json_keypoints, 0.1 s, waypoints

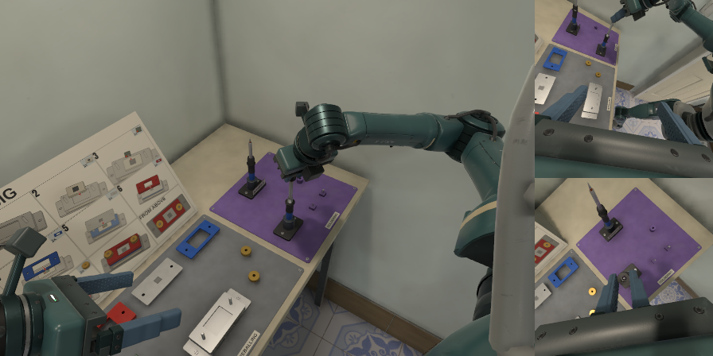R 446 -364 192, 39 -25 -89, -53 -85 1, 18. L 445 31 282, -27 -79 -55, -94 11 31, 110. Base. Camera 196 122 693, 40 -61 -69, -84 -54 0
{"right": {"points": [399.1, -333.4, 297.9, 455.9, -347.7, 191.5, 435.6, -380.3, 191.9]}, "left": {"points": [477.6, 125.5, 348.7, 383.4, 38.2, 302.5, 506.2, 23.9, 262.2]}, "base": [0.0, 0.0, 0.000]}

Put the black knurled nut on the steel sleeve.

{"right": {"points": [397.3, -332.0, 283.1, 452.0, -355.2, 178.3, 441.4, -372.2, 178.5]}, "left": {"points": [477.5, 125.5, 348.8, 383.3, 38.1, 302.6, 506.1, 23.8, 262.3]}, "base": [0.4, -0.1, -0.001]}
